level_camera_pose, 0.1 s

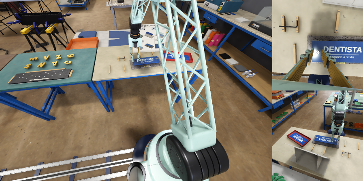R -10 613 856, 0 100 0, 100 0 7, 38. Base. Camera 1565, 0 81 58, 100 0 0
R497653464500600500600500507038 B500500500

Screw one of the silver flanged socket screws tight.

R497653464500600501600500507027
